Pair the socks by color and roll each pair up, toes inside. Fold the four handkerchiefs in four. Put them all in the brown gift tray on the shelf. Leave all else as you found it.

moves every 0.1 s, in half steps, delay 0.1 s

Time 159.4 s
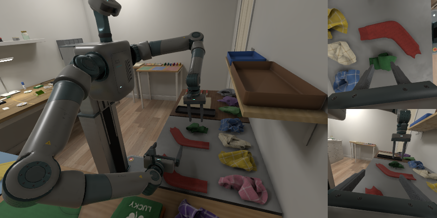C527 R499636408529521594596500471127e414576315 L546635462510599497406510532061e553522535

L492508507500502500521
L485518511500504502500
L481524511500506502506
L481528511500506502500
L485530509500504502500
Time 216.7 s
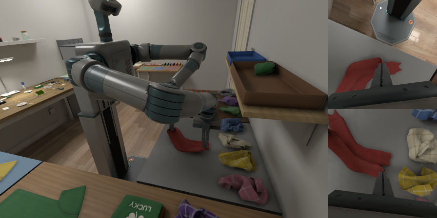C527 R548643413500600500596500470002e498547352 L506644456500600500475500597003e554536516

R512510551 L512510551
R507506536 L507508536
R503502518 L503504518
hold
hold
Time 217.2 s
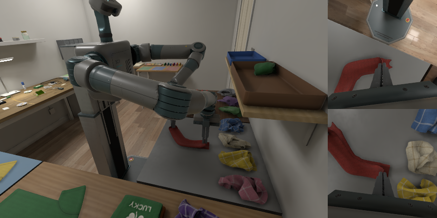C527 R550646422500600500596500470002e502549358 L509646465500600500475500597003e554537523

L498498500
hold
hold
hold
L498500500
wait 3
R498500502 L498500500
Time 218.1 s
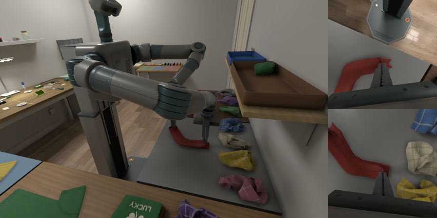C527 R550646422500600500596500470002e502549358 L509646465500600500475500597003e554537523

R500502502 L498502502
R500506504 L500506504
R502510506 L502510506
R502512506 L502512506
R504514506 L503512508
R504512506 L503512508
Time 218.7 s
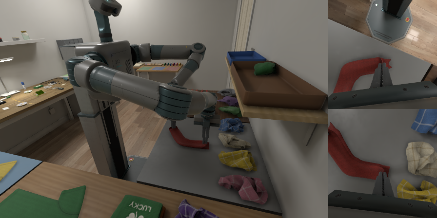C527 R551648423500600500596500470002e503551359 L509648466500600500475500597003e554539524

R503512508 L503512508
R502508506 L502510506
R500506504
R500502500 L500502502
hold
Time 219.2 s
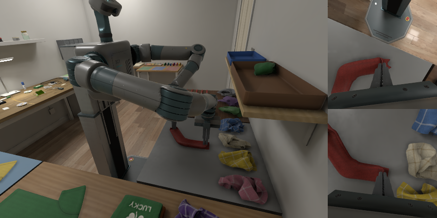C527 R552650424500600500596500470002e503552361 L510650467500600500475500597003e554540526

hold
hold
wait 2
R498498500500500502510 L498498502500500500510
R500496500500500502511 L496498504500500500512
L497498508
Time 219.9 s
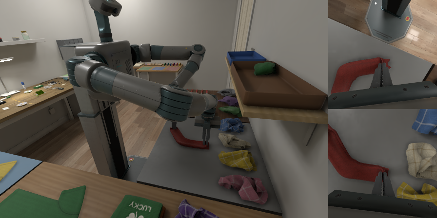C527 R552650424500600500596500470013e503552361 L510650467500600500475500597015e554540526

R502496500500500500510 L495498512500500500513
R504496500 L495498514
R504494498500500498509 L493498517498500498509
R502484498 L495498514
R498472494500500498506 L495500514
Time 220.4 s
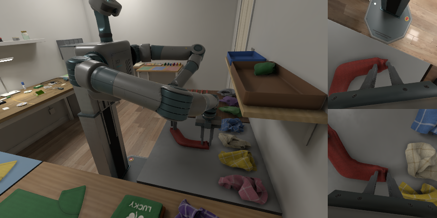C527 R553650423500600500596500470032e504552361 L510650470500600499475501597037e554541529

R491452491502500500500
R483436485504500500508e486458467 L496500506
R470434474510500497500
R457440463516498495510 L498498500500500500503
R442458452526498494500
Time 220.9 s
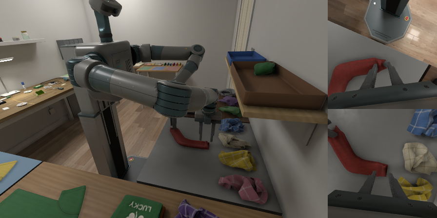C527 R550639420501600503596500470056e498544351 L509650472501600499475501597037e554541530

R432470443531498492509
R427480439535498491500 L498498500
R425482437535498491509
R427482439537498491500
R427482439537498491510
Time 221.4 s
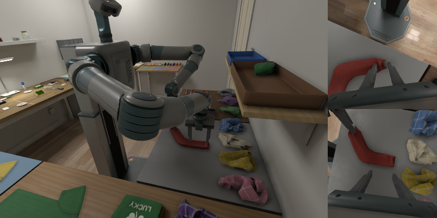C527 R535633407508596527596500472074e472547326 L509650472501600499475501597040e554541530

R427482439537498489500e354516424
R428482441535498489508e355512436
R428486445535498489500e358512448
R430488451537500491507
R433496461539500491500
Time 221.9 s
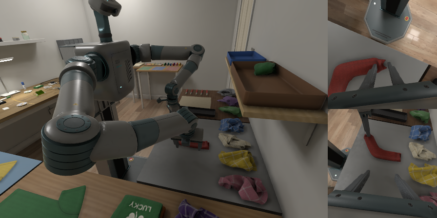C527 R519629394514584553596500474099e439550311 L509650472501600499475501597040e554541530

R435498467539502489507
R438502472539502489500
R438502472539502487507
R438504474539502487500
R438504474539502487506
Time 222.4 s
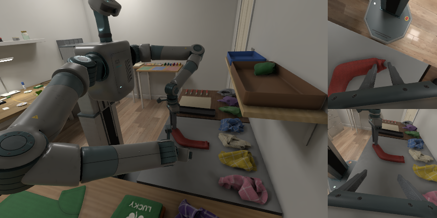C527 R505629386521563575596501472113e415554308 L509650472501600499475501597040e554541530

R438502476539502489500
R438502476539502487506
R440500476539502487500
R444502478535502489500
R459500481527500492500
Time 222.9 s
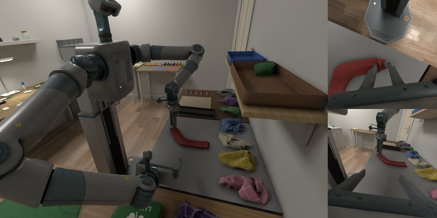C527 R492631380527536589596501471125e404558309 L509650472501600499475501597040e554541531

R471498488520500493500
R486498495512500495500
R492498501
hold
hold
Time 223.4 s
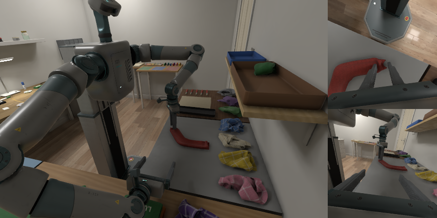C527 R487631377529524593595500470125e403560310 L509650472501600499475501597040e554541531

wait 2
L498500502
L498504502498500500500
L496506502
L498508502496500500497
L498506502496500498497
L498508502496500498497
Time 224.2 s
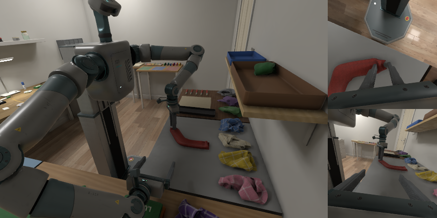C527 R487631377529524593596501470125e403560310 L509651472500600498475502597040e554542531

L496506502498500498497
L496506500498500500500e499516508
Le499514508
hold
hold
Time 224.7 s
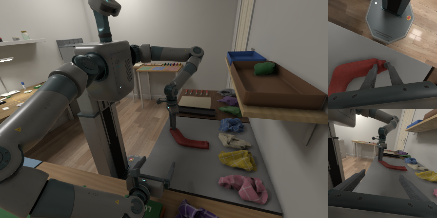C527 R487631377529524593596501470125e403560310 L509653471501600496475504597037e554545533

hold
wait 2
L500500500498500500497
L500500498498502498491
L502500498
L502500496498500498494
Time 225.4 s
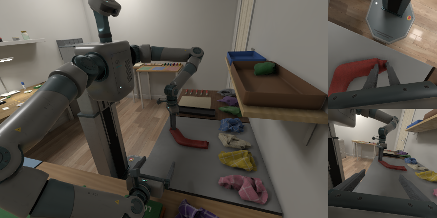C527 R487631377529524593596501470125e403560310 L509653471501600495475505597028e554545534

L502500494496500498500
L502500494496500500493
L502500494498500500500
L502500496502500500497
L500500496506500502500
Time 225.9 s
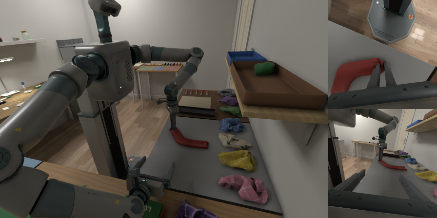C527 R487631377529524593596501470125e403560310 L509653469502600493476507597012e554546533

L500500496508500501497
L500500496510500501500
L500500496510500501497
L500500496508500503500
L500500498508500503505
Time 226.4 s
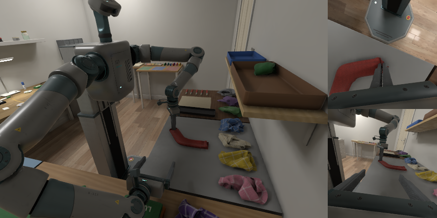C527 R487631377529524593596501470125e403560310 L510653468500600500476500597004e554544527

hold
L500500500502500500497
hold
L500500502500500500505
hold
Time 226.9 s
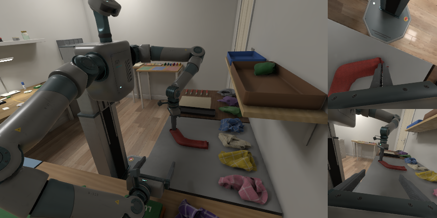C527 R487631377529524593596501470125e403560310 L510652468499600503476497597006e554543525

hold
L500502502500500500497
hold
hold
L498500504500500500505
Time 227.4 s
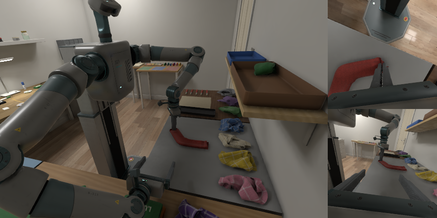C527 R487631377529524593596501470125e403560310 L510653468499600503476497597004e554543525

hold
hold
L498502502500500500497
hold
hold
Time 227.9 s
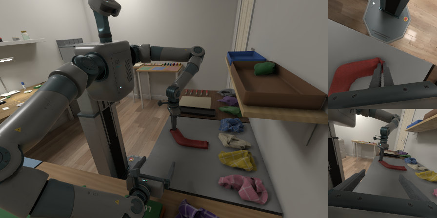C527 R487631377529524593596501470125e403560310 L510653468499600503476497597004e554543525

L498500502500500500504
hold
L500500502500500500497
hold
hold
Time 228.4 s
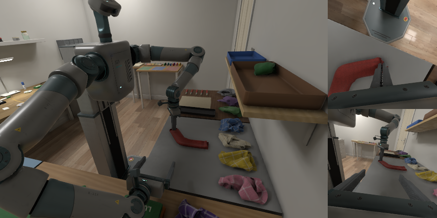C527 R487631377529524593596501470125e403560310 L510652468499600503476497597003e554543525

L498498502502500500500
L500494502506500502500
L500486500514500503500
L500478498520498505500
L500474494527498506500
L501474492530498506500
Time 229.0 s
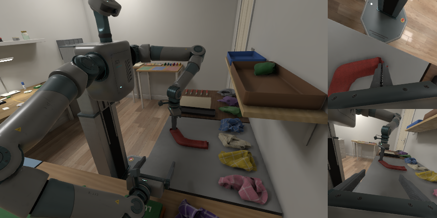C527 R487631377529524593596501470125e403560310 L510650467497599512476488596003e554540518

L501480492533500508500
L501484490533500508500e486492423
L501488490533500508500e485498425
L501488488531500508500e480504423
L501492488531500508500
